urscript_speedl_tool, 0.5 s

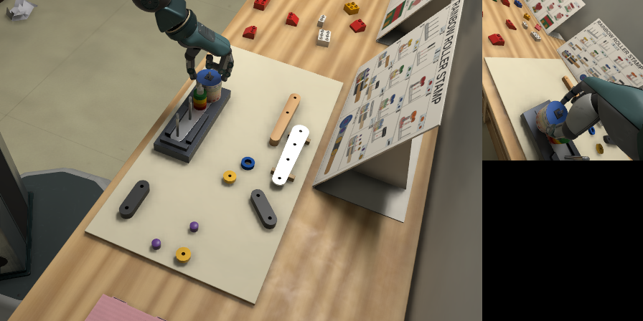R -3 673 773, -1 100 2, 100 1 5, 33, tips 16 13 124, 15 78 125, 6 45 63. Base. Camera 763, 7 78 63, 100 -10 0

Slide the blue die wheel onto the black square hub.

speedl(in_tool([0.000, 0.000, 0.001, 0.00, 0.00, 0.00]), a=5)
rq_move(141)
set_thumb([-0.002, -0.037, 0.002])
set_index([0.000, 0.036, 0.003])
set_middle([0.000, -0.001, 0.005])
set_base([0.000, 0.000, 0.000])
